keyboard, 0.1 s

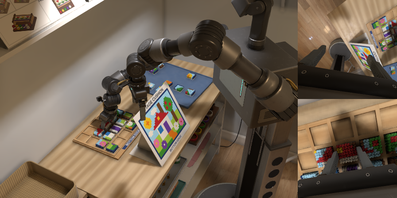R -280 1289 1440, -27 95 15, 49 0 87, 49. L -69 895 1089, 0 100 0, -29 0 96, 110. Base. Camera 1330, -2 61 79, 100 3 0

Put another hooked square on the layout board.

R> f1 z15
